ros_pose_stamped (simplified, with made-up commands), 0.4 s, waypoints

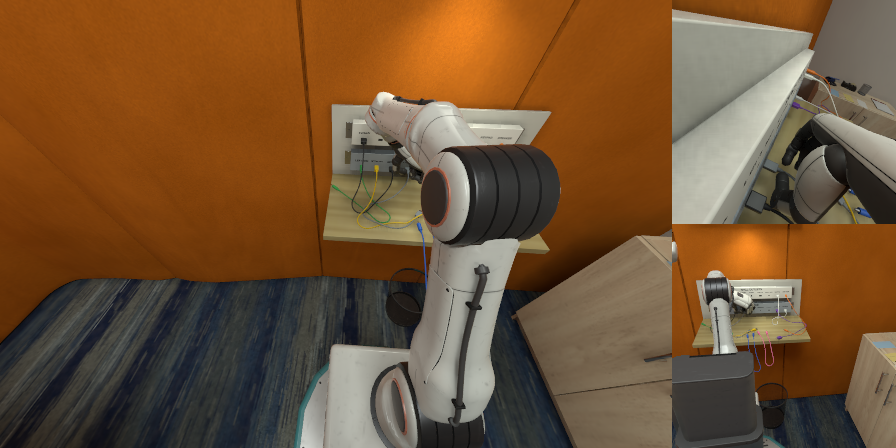R 706 -53 938, 28 2 -96, -2 -100 -3, 4, tips 24 48 155, 25 85 157, 9 62 104, -14 57 93, -31 55 84. Base. Camera 21 162 1418, 67 4 -74, 7 -100 0
pose: {position: {x: 0.7056, y: -0.0530, z: 0.9377}, orientation: {x: -0.990, y: 0.011, z: -0.143, w: 0.011}}
gripper: {position: 0.0035}
thumb: {thumb_x: 0.0244, thumb_y: 0.0484, thumb_z: 0.1547}
index: {index_x: 0.0255, index_y: 0.0848, index_z: 0.1569}
middle: {middle_x: 0.0092, middle_y: 0.0616, middle_z: 0.1044}
ring: {ring_x: -0.0140, ring_y: 0.0574, ring_z: 0.0932}
little: {little_x: -0.0305, little_y: 0.0555, little_z: 0.0842}
base: {forward: 0.0000, left: 0.0000, turn_left: 0.000}

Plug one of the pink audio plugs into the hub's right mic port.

pose: {position: {x: 0.6937, y: -0.0532, z: 0.9570}, orientation: {x: -0.990, y: 0.011, z: -0.143, w: 0.011}}
gripper: {position: 0.0043}
thumb: {thumb_x: 0.0244, thumb_y: 0.0481, thumb_z: 0.1548}
index: {index_x: 0.0255, index_y: 0.0855, index_z: 0.1566}
middle: {middle_x: 0.0091, middle_y: 0.0617, middle_z: 0.1060}
ring: {ring_x: -0.0141, ring_y: 0.0574, ring_z: 0.0941}
little: {little_x: -0.0295, little_y: 0.0552, little_z: 0.0849}
base: {forward: -0.0006, left: 0.0000, turn_left: 0.000}
